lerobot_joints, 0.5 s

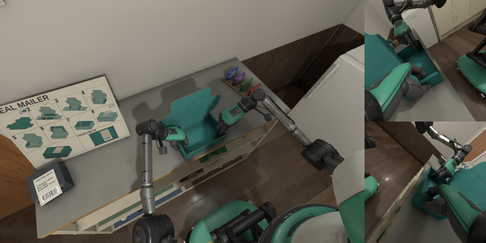R joints 37 25 -20 91 75 -90 -64, 499 -111 843, 3 16 -99, -1 99 16, 3, tips 15 56 122, 24 74 125, 7 74 125, -10 43 56, -22 42 51. L joints 53 26 -35 75 80 -94 -59, 515 124 840, -17 1 -99, 1 100 0, 4, tips 17 -43 124, 23 -62 124, 6 -61 124, -11 -45 57, -22 -42 51. Torso joints 232. Base. Camera 222 260 1578, 47 -25 -85, -46 -89 0
{"right_j1.pos": 37.3, "right_j2.pos": 24.7, "right_j3.pos": -19.6, "right_j4.pos": 90.7, "right_j5.pos": 75.3, "right_j6.pos": -90.1, "right_j7.pos": -64.1, "right_grip.pos": 3, "right_thumb_x.pos": 15.4, "right_thumb_y.pos": 56.4, "right_thumb_z.pos": 121.6, "right_index_x.pos": 23.8, "right_index_y.pos": 74.3, "right_index_z.pos": 125.0, "right_middle_x.pos": 6.8, "right_middle_y.pos": 74.4, "right_middle_z.pos": 125.3, "right_ring_x.pos": -10.3, "right_ring_y.pos": 42.7, "right_ring_z.pos": 55.9, "right_little_x.pos": -22.1, "right_little_y.pos": 42.2, "right_little_z.pos": 51.3, "left_j1.pos": 53.2, "left_j2.pos": 26.3, "left_j3.pos": -35.0, "left_j4.pos": 74.8, "left_j5.pos": 80.1, "left_j6.pos": -94.4, "left_j7.pos": -58.6, "left_grip.pos": 4, "left_thumb_x.pos": 16.6, "left_thumb_y.pos": -42.7, "left_thumb_z.pos": 124.0, "left_index_x.pos": 23.2, "left_index_y.pos": -61.8, "left_index_z.pos": 123.7, "left_middle_x.pos": 6.0, "left_middle_y.pos": -61.2, "left_middle_z.pos": 123.8, "left_ring_x.pos": -10.9, "left_ring_y.pos": -44.6, "left_ring_z.pos": 56.8, "left_little_x.pos": -21.9, "left_little_y.pos": -42.2, "left_little_z.pos": 50.7, "t1.pos": 232.1, "forward.pos": 0.0, "left.pos": 0.0, "turn_left.pos": 0.0}

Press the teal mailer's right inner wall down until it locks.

{"right_j1.pos": 46.8, "right_j2.pos": 21.2, "right_j3.pos": -26.8, "right_j4.pos": 79.0, "right_j5.pos": 71.9, "right_j6.pos": -98.0, "right_j7.pos": -58.2, "right_grip.pos": 0, "right_thumb_x.pos": 19.2, "right_thumb_y.pos": 79.7, "right_thumb_z.pos": 107.5, "right_index_x.pos": 21.8, "right_index_y.pos": 57.5, "right_index_z.pos": 121.0, "right_middle_x.pos": 6.1, "right_middle_y.pos": 56.4, "right_middle_z.pos": 118.2, "right_ring_x.pos": -10.7, "right_ring_y.pos": 43.1, "right_ring_z.pos": 56.8, "right_little_x.pos": -21.6, "right_little_y.pos": 42.2, "right_little_z.pos": 51.2, "left_j1.pos": 53.0, "left_j2.pos": 26.0, "left_j3.pos": -34.8, "left_j4.pos": 72.9, "left_j5.pos": 80.3, "left_j6.pos": -94.0, "left_j7.pos": -58.9, "left_grip.pos": 0, "left_thumb_x.pos": 19.5, "left_thumb_y.pos": -74.6, "left_thumb_z.pos": 106.1, "left_index_x.pos": 22.1, "left_index_y.pos": -53.7, "left_index_z.pos": 121.1, "left_middle_x.pos": 5.4, "left_middle_y.pos": -50.3, "left_middle_z.pos": 118.6, "left_ring_x.pos": -10.3, "left_ring_y.pos": -43.4, "left_ring_z.pos": 55.8, "left_little_x.pos": -21.4, "left_little_y.pos": -42.3, "left_little_z.pos": 50.7, "t1.pos": 231.6, "forward.pos": 0.0, "left.pos": 0.0, "turn_left.pos": 0.0}
